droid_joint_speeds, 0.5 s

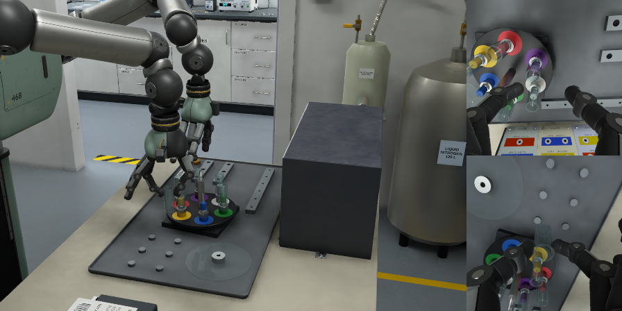R joints 119 20 -121 91 -70 27 -43, 573 -130 151, -1 -1 -100, -93 -36 1, 18, tips 0 -19 144, 23 85 142, 0 16 146, -23 87 141. L joints 120 17 -118 92 -69 27 69, 562 85 161, 1 -1 -100, 7 100 -1, 46, tips 0 33 144, 23 -101 131, 0 -31 146, -23 -102 129. Torso joints 725. Base. Camera 1036 -1081 670, -29 88 -38, 95 31 0

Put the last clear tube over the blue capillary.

[-0.04, -0.54, -0.05, -0.67, -0.03, 0.31, -0.35, 0.97, 0.000, 0.000, 0.000, 0.000, -0.011, 0.006, 0.000, 0.000, 0.000, 0.000, -0.003, 0.003, -0.01, 0.59, -0.12, 0.54, 0.03, -0.30, -0.12, 0.63, 0.000, 0.000, 0.000, 0.000, 0.000, 0.000, 0.000, 0.000, 0.000, 0.000, 0.000, 0.000, 0.001, 0.000, 0.000, 0.000]
